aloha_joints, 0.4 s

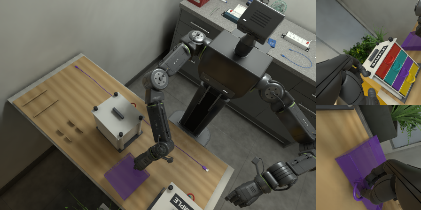R joints 88 5 -121 66 57 -68 74, 625 -68 43, -5 -38 -92, 100 -5 -3, 4, tips 13 32 104, 18 48 105, 7 48 104, -8 36 47, -19 35 43. L joints 37 73 -28 115 71 -48 7, 541 304 251, 34 -8 -93, -83 44 -35, 15, tips 14 -19 90, 14 -59 92, 6 -36 62, -8 -34 55, -18 -32 50. Torso joints 799. Base. Camera 829 45 1010, -47 -22 -85, -62 78 14
[0.648, 1.279, -0.486, 2.009, 1.237, -0.845, 0.127, 0.19, 0.014, -0.019, 0.090, 0.014, -0.059, 0.092, 0.006, -0.036, 0.062, -0.008, -0.034, 0.055, -0.018, -0.032, 0.050, 1.535, 0.093, -2.115, 1.159, 0.986, -1.179, 1.294, 0.04, 0.013, 0.032, 0.104, 0.018, 0.048, 0.105, 0.007, 0.048, 0.104, -0.008, 0.036, 0.047, -0.019, 0.035, 0.043, 0.799, 0.000, 0.000, 0.000]

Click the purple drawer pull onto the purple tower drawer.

[0.662, 1.260, -0.493, 1.992, 1.234, -0.859, 0.117, 0.19, 0.014, -0.019, 0.090, 0.014, -0.060, 0.091, 0.006, -0.036, 0.062, -0.008, -0.034, 0.055, -0.018, -0.032, 0.050, 1.496, 0.075, -2.119, 1.102, 0.984, -1.156, 1.275, 0.00, 0.017, 0.065, 0.085, 0.016, 0.030, 0.096, 0.004, 0.033, 0.096, -0.008, 0.036, 0.047, -0.018, 0.035, 0.043, 0.798, 0.000, 0.000, 0.000]
